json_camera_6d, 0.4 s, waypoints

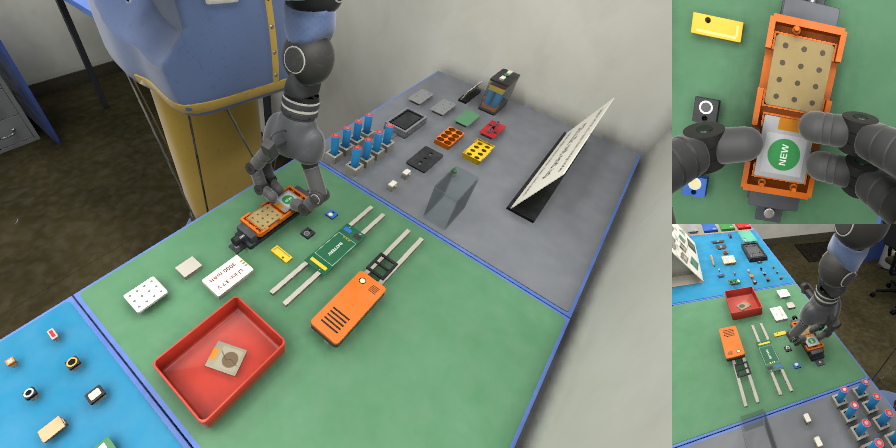R -98 -41 682, -22 76 61, -83 -47 29, 26, tips 0 -26 158, 15 19 158, -15 27 160. Camera 1325, 8 -66 -75
{"arm": {"position": [-0.098, -0.041, 0.682], "rotation": [-0.509, 0.441, -0.739, -0.832, -0.471, 0.292], "gripper": 0.026, "thumb": [0.000, -0.026, 0.158], "index": [0.015, 0.019, 0.158], "middle": [-0.015, 0.027, 0.160]}}

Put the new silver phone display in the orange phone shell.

{"arm": {"position": [-0.098, -0.038, 0.684], "rotation": [-0.510, 0.441, -0.739, -0.832, -0.472, 0.292], "gripper": 0.011, "thumb": [0.000, -0.021, 0.156], "index": [0.015, 0.019, 0.158], "middle": [-0.015, 0.019, 0.157]}}
